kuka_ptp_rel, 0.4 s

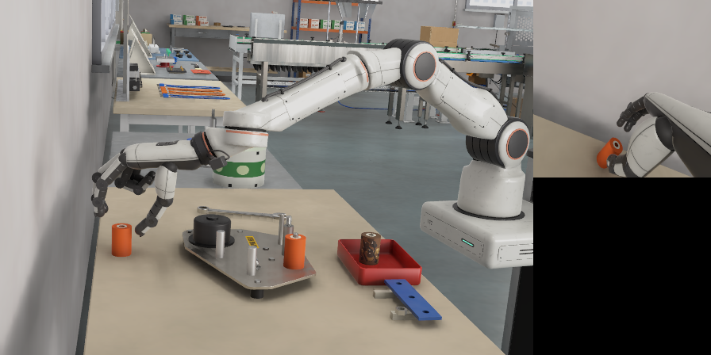R joints -12 54 59 -81 37 78, 963 83 927, 37 -15 -91, 84 -36 40, 62, tips 22 25 177, 34 108 178, 9 108 178, -14 57 94, -30 55 85. Torso joints 468. Base. Camera 1187 1467 1347, -34 -91 -23, -94 33 6

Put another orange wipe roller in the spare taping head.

PTP_REL {A1 0.04, A2 1.64, A3 1.15, A4 -4.10, A5 -0.96, A6 5.36}
GRIP(51.1)
SET_thumb({thumb_x 0.2, thumb_y 4.4, thumb_z 0.1})
SET_index({index_x 0.3, index_y -7.9, index_z 0.0})
SET_middle({middle_x 0.0, middle_y -8.3, middle_z 0.0})
